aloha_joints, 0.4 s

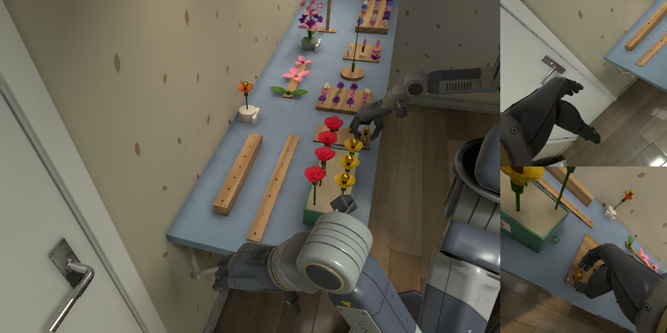R joints 99 59 -112 101 57 -41 -3, 414 -344 44, 0 0 -100, 97 25 0, 28, tips 15 25 124, 23 68 125, 6 68 125, -10 41 66, -22 39 60. L joints 90 52 -37 119 67 -111 -4, 334 421 303, 0 0 -100, -100 0 0, 96, tips 15 12 123, 21 -106 124, 4 -106 125, -13 -107 122, -28 -104 102. Torso joints 589. Base. Camera 148 676 872, 43 -59 -69, -84 -54 -6
[1.571, 0.902, -0.639, 2.068, 1.166, -1.943, -0.068, 1.00, 0.015, 0.012, 0.123, 0.021, -0.106, 0.124, 0.004, -0.106, 0.125, -0.013, -0.107, 0.122, -0.028, -0.104, 0.102, 1.725, 1.038, -1.949, 1.769, 0.991, -0.710, -0.052, 0.29, 0.015, 0.025, 0.124, 0.023, 0.068, 0.125, 0.006, 0.068, 0.125, -0.010, 0.041, 0.066, -0.022, 0.039, 0.060, 0.589, 0.000, 0.000, 0.000]

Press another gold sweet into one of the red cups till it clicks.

[1.571, 0.902, -0.639, 2.068, 1.166, -1.943, -0.068, 1.00, 0.015, 0.012, 0.123, 0.021, -0.106, 0.124, 0.004, -0.106, 0.125, -0.013, -0.107, 0.122, -0.028, -0.104, 0.102, 1.726, 1.027, -1.959, 1.753, 0.985, -0.697, -0.062, 0.24, 0.015, 0.030, 0.124, 0.023, 0.065, 0.125, 0.006, 0.064, 0.125, -0.010, 0.041, 0.066, -0.021, 0.039, 0.060, 0.590, 0.000, 0.000, 0.000]
